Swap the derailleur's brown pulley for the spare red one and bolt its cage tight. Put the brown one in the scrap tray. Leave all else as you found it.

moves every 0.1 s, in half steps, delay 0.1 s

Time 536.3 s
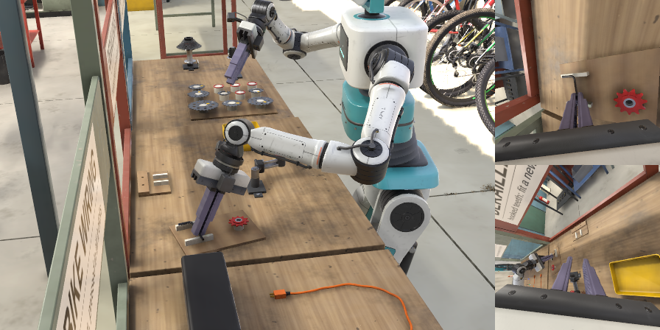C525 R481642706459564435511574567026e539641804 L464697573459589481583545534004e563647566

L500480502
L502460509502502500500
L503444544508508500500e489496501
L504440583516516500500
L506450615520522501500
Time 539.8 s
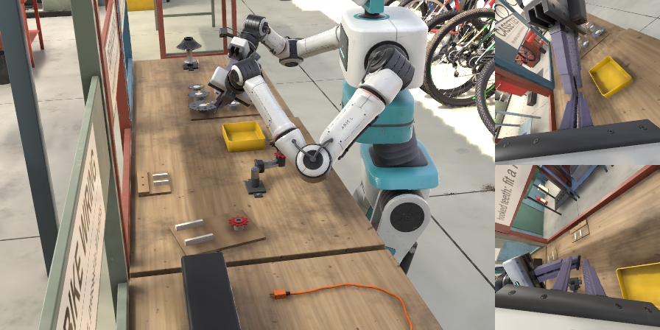C525 R475652696459565436512573567026e534646795 L474656693468558575586551496004e535664600

R500500500498500500474
hold
R500500500500500500500
hold
hold
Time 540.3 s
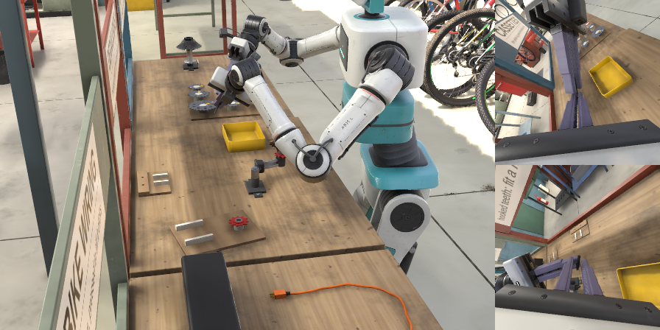C525 R475652696459565436513574566010e535646796 L474656693468558575586551496004e536664600

hold
hold
hold
L500500500500500500516
hold
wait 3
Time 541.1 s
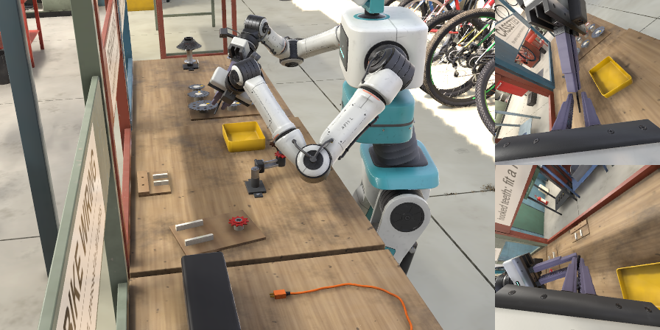C525 R475652696459565436513574566004e535646796 L474656693468558575586551497020e536664600

hold
L504494493
L510482478
L515474467
L516472463
L511480472
L505490487
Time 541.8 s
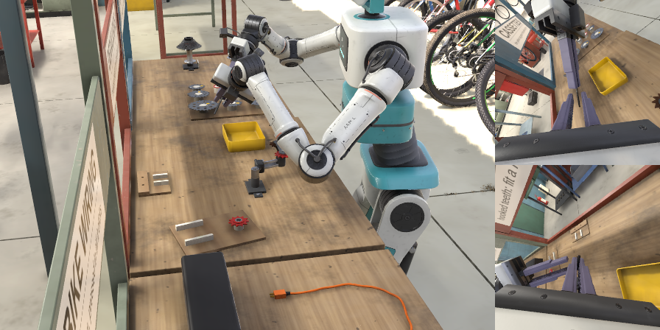C525 R475652695459565436512574566004e535646796 L476651687468558575586551497020e537662596

hold
hold
hold
R508500494497510489500 L497502487493504504496
R516502487494524474500 L493506469484508513500
R527502476490540456500 L488512443472514522500
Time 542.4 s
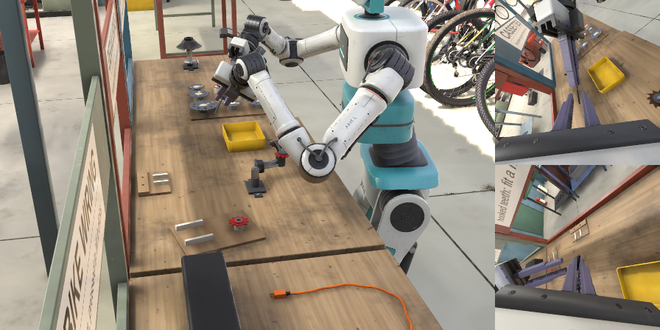C525 R476652695459565436517574565004e534646795 L477650684469559574585552495020e537661594

R537502468486556441500 L484518417460522527500
R540502463485568436500 L480520394449530530500e503454457
R542504463487574437500 L477522379440536532500e502450459
R542504465488578441500 L476520374436540531500
R542502465490580444500e469480426 L476520374437540527500
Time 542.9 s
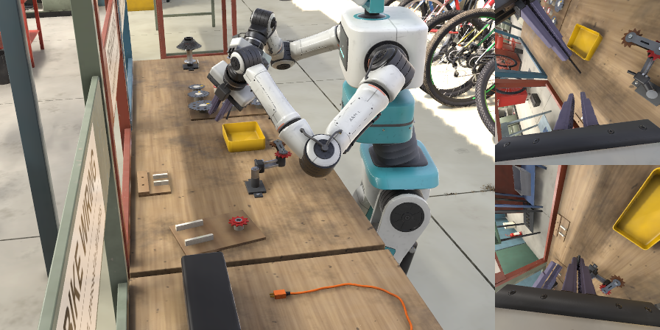C525 R485653687465578448579555529004e525644780 L472655660466577554563562453016e538650583

R542502463491582446500e467450442 L476520374437542519500
R544502464492584450500e468426463 L477520372437544513500
R541502467493586455500e473420466 L475520372437544511500
R541502467492588459500e480420458 L476518374440544508500
R541502467495590462500e485424453 L480514385446540503500
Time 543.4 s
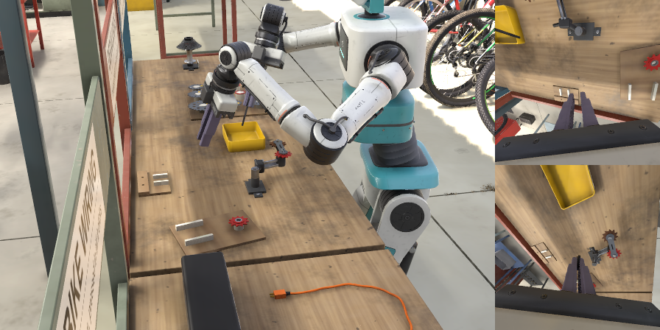C525 R497653677472590466589511455004e516629765 L465660625465592518524528407016e540638575

R539500467496592466500e491420446 L483512403453534498500e506462483
R539500469498594468500e497424446 L489508431466524497500
R541500469498594468500e503442441 L492504457480514499500
R541500467496592468500e506456444 L496502483490506499500
R539500469497592470500e508468444
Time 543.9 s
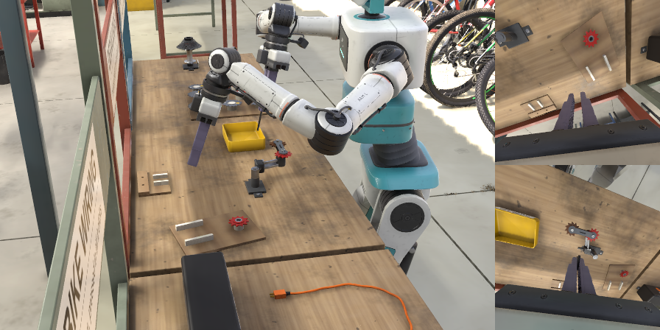C525 R508654668481597485522489403004e514609750 L461663602467594493497492400016e541631571

R538500471503594474500e512466445
R539504469505594479500e517452449
R536518470506590483500e517464451 L500500500
R533532475506578485500e511494457
R520540485504548491500e504512474
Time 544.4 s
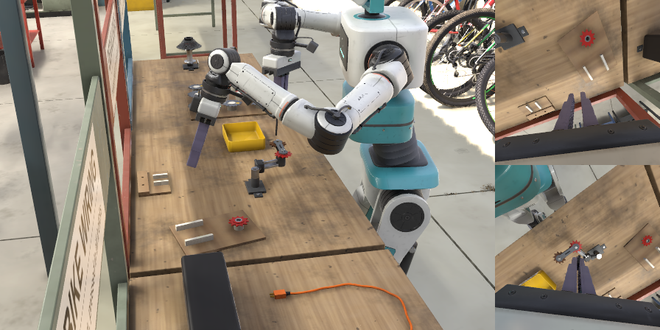C525 R518656659496600498438495422004e518599735 L460663602467594492497490401016e541631571

R508536494501520496500
R500522500
hold
hold
hold
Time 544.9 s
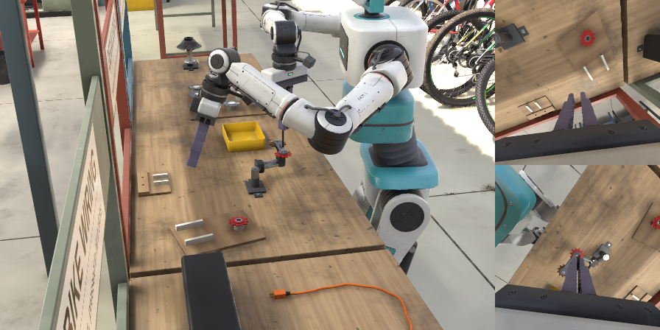C525 R521663657500600500422500438004e518602732 L460663602467594492497490401016e541631571

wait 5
R502506500
R502512500500498500500
R501514502
R500512502
R500510500
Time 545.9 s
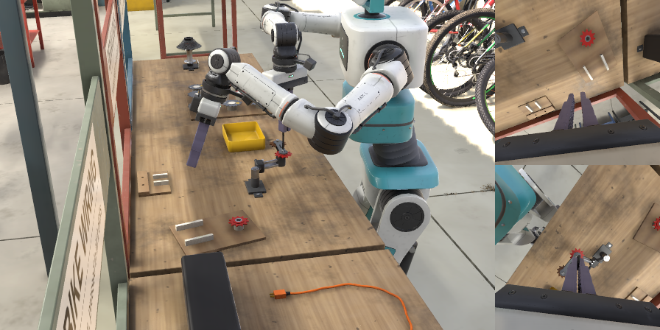C525 R521665657500600500423500437004e518602733 L460663602467594492497490401016e541631571

R500508500
hold
hold
R501502502502454500500
R501502504502406500500
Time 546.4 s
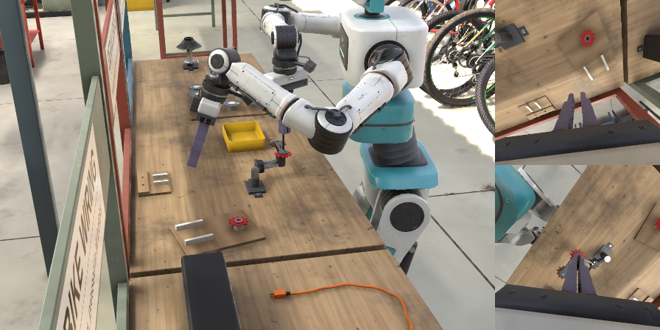C525 R521666657500600500423500437004e518603733 L460663602467594492497490401016e541631571

R501502504500390500500
R500502506500388500500
R499502506500388500500
R499502506500388500500
R497502503500388500500
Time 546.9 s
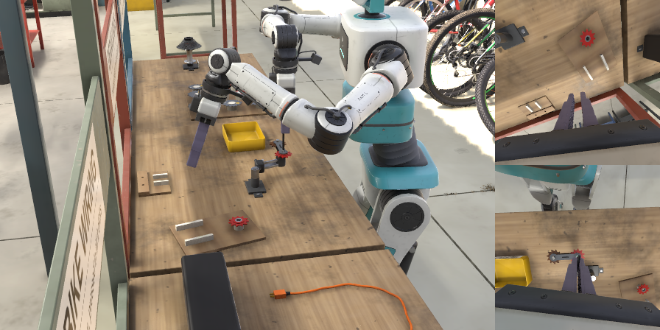C525 R522666659500600500508500400004e517605734 L460663602467594492497490401016e541631571

R497502503500388500500
R495502503500388500500
R495502503500388502500
R496502501500388502500
R494502500500388500500
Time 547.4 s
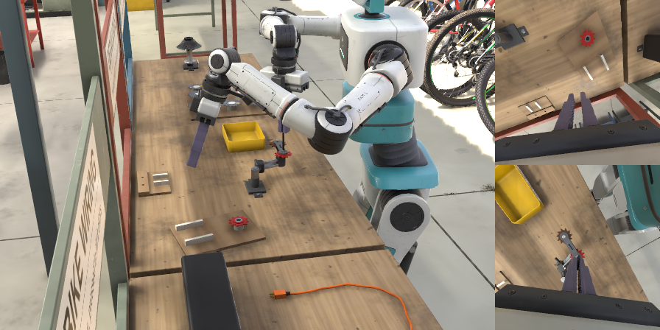C525 R521666660500600500590500457004e517607734 L460663602467594492497490401016e541631571

R494502499500388500500
R495502497500388500500
R495502497500388500500
R497502495500388500500e500510498
R497502495500388500500
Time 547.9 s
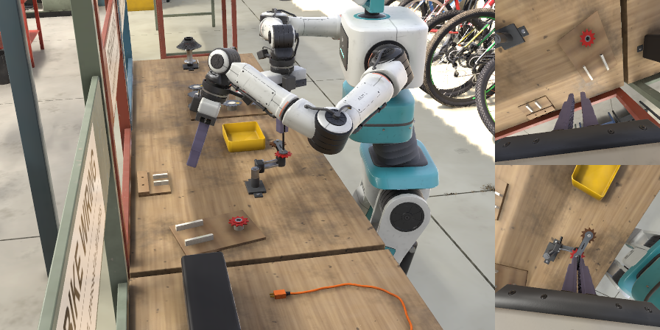C525 R519666659500600500582500557004e517608734 L460663602467594492497490401016e541631571

R500502494500388500500
R500502494500388500500
R501502494500388500500e501490494
R501502494500388500500
R503502495500388500500
